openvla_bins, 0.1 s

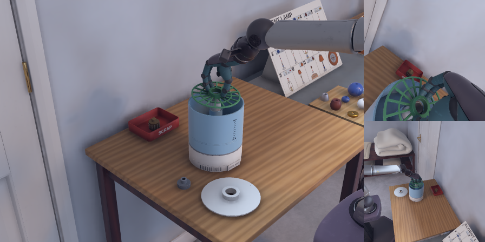R 98 -89 1372, -4 82 58, -70 -44 57, 35, tips 15 22 124, 24 72 125, 7 71 125, -10 42 56, -22 42 51. Base. Camera 867, -2 -86 -52

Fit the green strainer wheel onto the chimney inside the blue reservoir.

128 129 128 126 130 128 52 128 128 128 128 128 128 128 128 128 128 128 128 128 128 128 128 128 128
